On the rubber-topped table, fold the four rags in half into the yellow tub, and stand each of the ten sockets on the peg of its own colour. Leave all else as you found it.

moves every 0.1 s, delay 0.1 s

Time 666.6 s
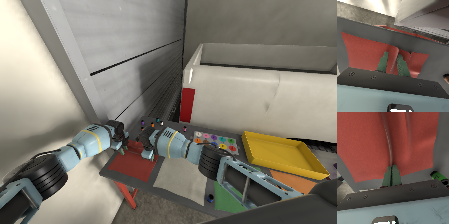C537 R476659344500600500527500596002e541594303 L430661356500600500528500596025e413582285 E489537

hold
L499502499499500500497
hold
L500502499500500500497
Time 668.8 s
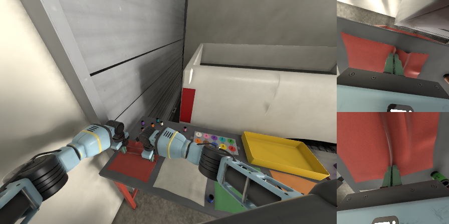C537 R476659344500600500527500596002e541594303 L430661357500600501528499596003e413582285 E489537

hold
hold
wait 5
R500500499 L500500501500500500490
R500498499 L500498501
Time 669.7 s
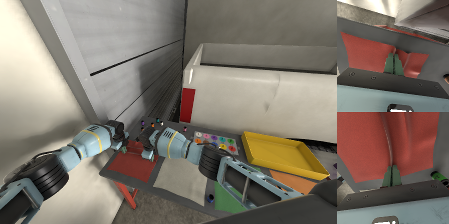C537 R476659344500600500527500596002e541594303 L430661357500600500528500596003e413582285 E489537

R500493500 L500493501
R500487500 L499487500
R500482500e505492507 L499482500
R501479500 L500479500
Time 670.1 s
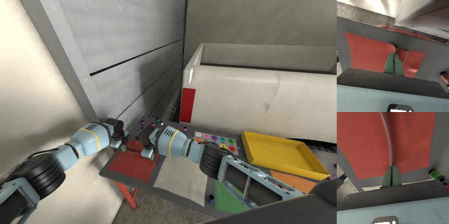C537 R476655343500600500528500596002e542594304 L430657357500600501528500596002e411581285 E489537

R501477500 L500476500
R500475500 L500474499
R500474500 L500473500
R500474500 L500474500
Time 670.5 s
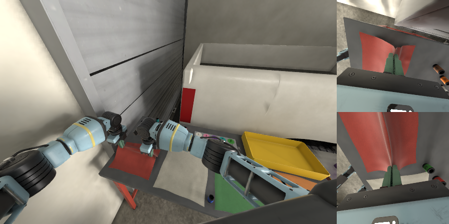C537 R476646343500600500528500596002e544590307 L430647356500600501528500596002e406577284 E489537

R500474500 L500474500e493486501
R500474500 L500474500e493485501
R500473500 L500474499
R500474500 L500474499
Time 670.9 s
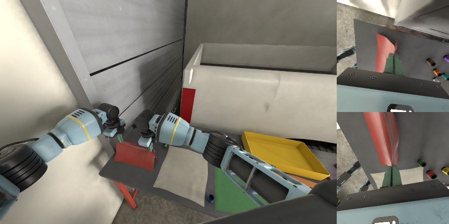C537 R476632343500600500528500596002e545586309 L430634357500600500528500596002e403571285 E489537

R501474500 L501473500501500500500
R502474500502500499500 L502474500502500500500
R503474500504500498500 L502474500504500499500
R503474500506500498500e505482508 L503473500506500498500
